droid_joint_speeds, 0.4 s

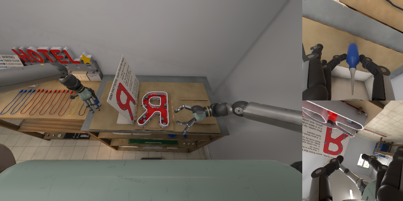R joints 69 74 -108 111 -16 39 -74, 398 -161 169, -1 93 -37, -91 -16 -38, 46, tips 0 -33 144, 23 103 129, 0 31 147, -23 100 132. L joints 96 57 -125 81 -53 17 -48, 557 411 96, 6 -20 -98, 97 25 0, 28, tips 0 25 145, 23 -80 145, 0 -21 147, -23 -78 145. Torso joints 893. Base. Head 0 55. Camera 127 0 729, 57 0 -82, 0 -100 0

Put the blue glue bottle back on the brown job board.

[0.00, 0.00, 0.00, 0.00, 0.00, 0.00, 0.00, 0.64, 0.000, 0.000, 0.000, 0.000, 0.000, 0.000, 0.000, 0.000, 0.000, 0.000, 0.000, 0.000, -0.21, -0.02, 0.14, -0.10, 0.04, -0.05, -0.07, 0.90, 0.000, 0.000, 0.000, 0.000, 0.000, 0.000, 0.000, 0.000, 0.000, 0.000, 0.000, 0.000, 0.002, 0.000, 0.000, 0.000, 0.00, 0.00]
